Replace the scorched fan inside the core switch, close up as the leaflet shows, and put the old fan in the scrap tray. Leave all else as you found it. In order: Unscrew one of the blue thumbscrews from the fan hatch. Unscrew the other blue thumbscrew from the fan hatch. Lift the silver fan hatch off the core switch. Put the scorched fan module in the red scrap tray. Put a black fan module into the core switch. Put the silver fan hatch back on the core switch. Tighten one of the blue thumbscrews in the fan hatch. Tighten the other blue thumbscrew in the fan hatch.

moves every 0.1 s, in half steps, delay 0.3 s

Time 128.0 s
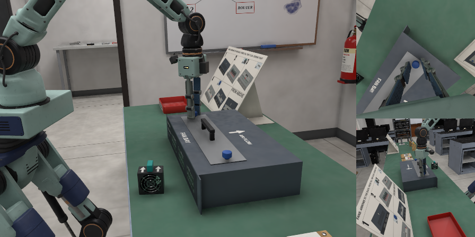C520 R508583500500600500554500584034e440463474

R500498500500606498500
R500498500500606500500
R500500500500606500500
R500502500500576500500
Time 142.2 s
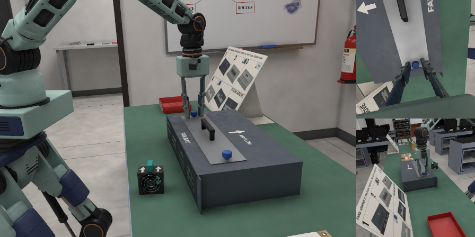C520 R508583500500600500400500496034e444472456

R500500500500606500500
R500500500500608500500
R500500502500606498500
R500500500500606498500
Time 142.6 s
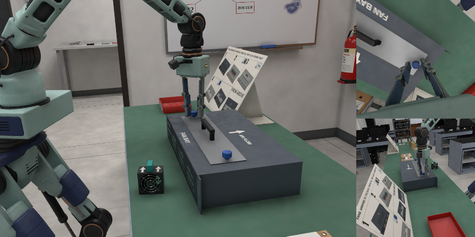C520 R508583500500600500421500562034e443469461

R500498500500606500500
R500498500500606500500
R500500500500606498500e494490525
R500500500500608498500
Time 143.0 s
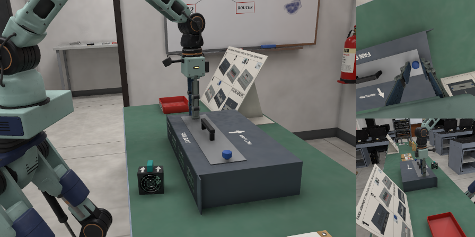C520 R509583500500600500492500600034e441465469

R500500500502608498500
R500500500502606498500
R500500500500606500500
R500498500500606500500
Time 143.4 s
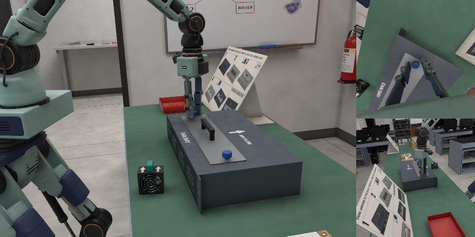C520 R509583500500600500567500574034e440463475

R500500500500608500500
R500500500500608498500
R500500502500584498500
R498500500500542500500
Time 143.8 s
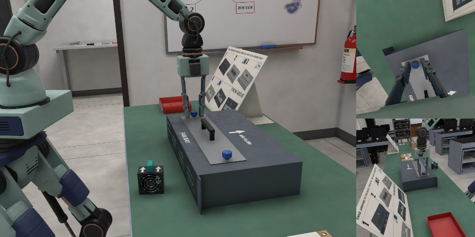C520 R509583500500600500600500492034e439462484

R500500498
hold
R500500502500498500480
hold
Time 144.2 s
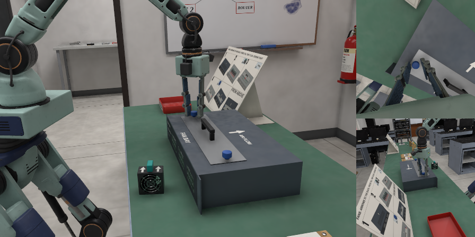C520 R508583500500600500584500445034e438462488

R500500500
hold
hold
hold
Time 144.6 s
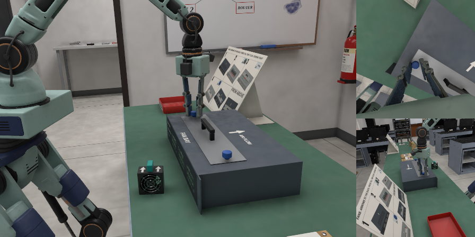C520 R509583500500600500584500445022e438462488

R500500498500480500491e502500488
R500500498500440500500
R500500498500412500500
R500500498498400500500
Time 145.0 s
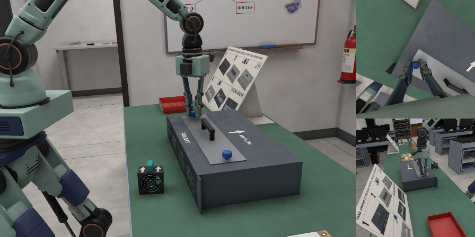C520 R508583500500600500584500445020e438462488

R500500498498398500500
R502500498500398502500e507506465
R502500498500398502500
R502502498500398502500
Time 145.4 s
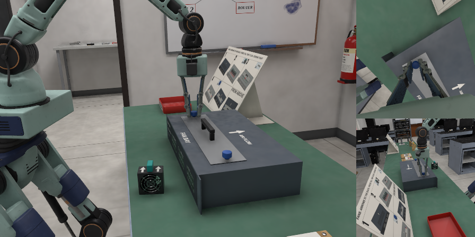C520 R508583500500600500600500501020e439462483

R502502498498398502500
R502502498498398502500e509512466
R502502500498398500500
R502502500498398500500
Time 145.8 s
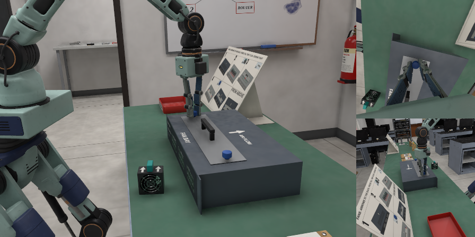C520 R508583500500600500571499571020e440463476

R502502500498396502500
R502502500498398502500
R502502500500398500500e509516466
R502502500500400500500
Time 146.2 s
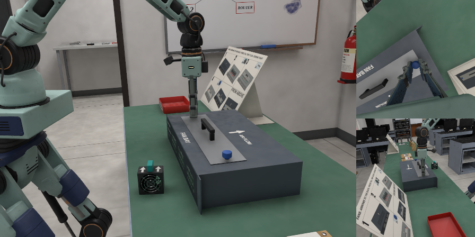C520 R508583500500600500501500600020e441465469

R502504500500400500500
R502504500500398500500
R502504500500398500500e509524466
R500504500500398502500
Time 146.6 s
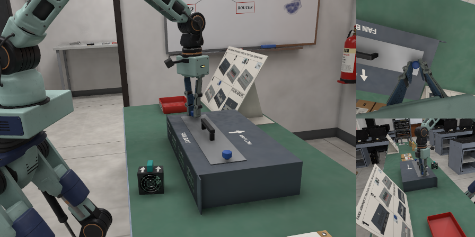C520 R508583500500600500423500564020e443469460

R500504500500398502500
R500504500498398502500
R500504500498398502500e512528470
R500504500500400502500
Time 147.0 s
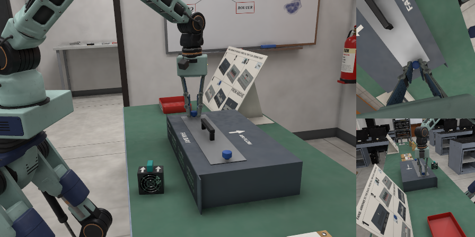C520 R508583500500600500400500502020e444472455

R500504500500398502500
R500506500500396502500
R500506500498398502500e510534474
R498506500498398502500
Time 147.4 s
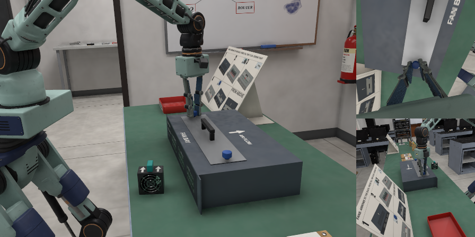C520 R509583500501600500434500425020e446478447

R498506500500418502500
R498506500500458502500
hold
hold
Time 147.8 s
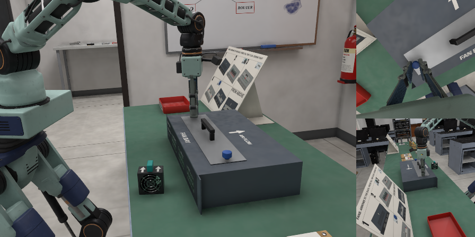C520 R509582500501600500504500400020e447484443

R500500500500500500500
hold
hold
hold
R500500500500500500515
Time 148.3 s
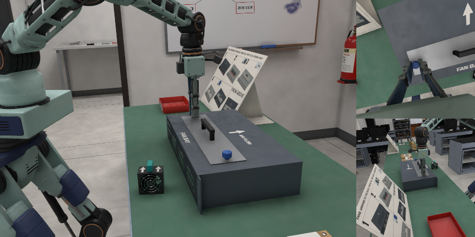C520 R509582500501600500516500401020e447484442

hold
hold
hold
hold
R500482498500508500500
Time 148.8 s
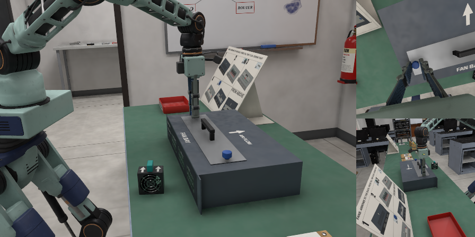C520 R509582500501600500516500401036e447484442

R499456496500520498540
R500452488503538495540
R500466476505556493540
R503480465505566493540
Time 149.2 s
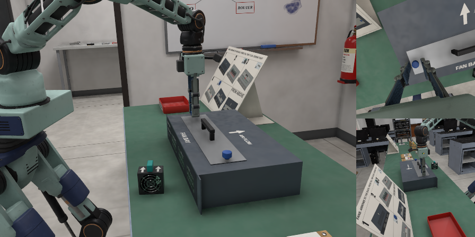C520 R509580499501600500511500401037e446483442

R503488465507568491540e466470489
R505492467507568491540
R503494465509568493529
R503494467511568492500
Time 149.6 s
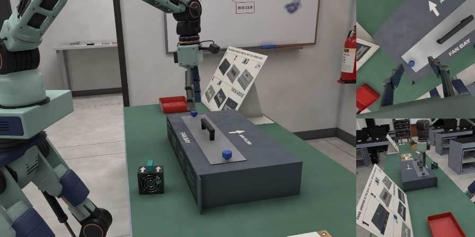C520 R509573494507600502469504405088e439475441

R503496467511568492500
R503496467511568492500
R503498467513568494500
R503498467515566494500e474480500
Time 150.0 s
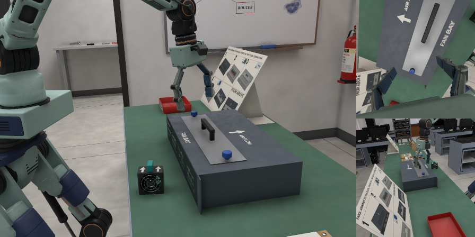C520 R510571485515599504422514440124e430467441

R503498467517568493500e474480502
R501500467517568493500e477478506
R503500469517564493500e479480509
R503502467519566495500
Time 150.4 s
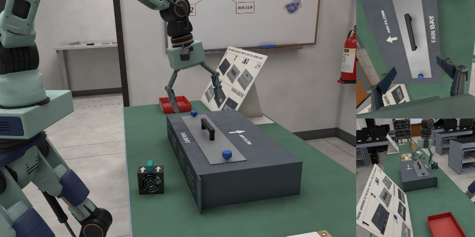C520 R511571479521598505404522482124e426463441

R503502467521566495500
R503502467521564495500
R503504467523564494500
R503506469523564494500
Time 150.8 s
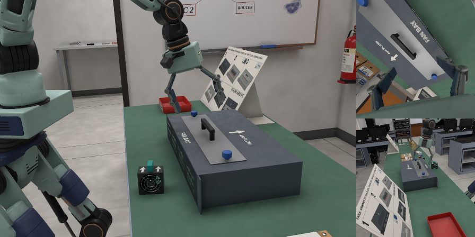C520 R511571472528596507410524536124e421458443

R503506467525562494500
R501506469525560494500
R501508469526558496500
R503506477520548497500
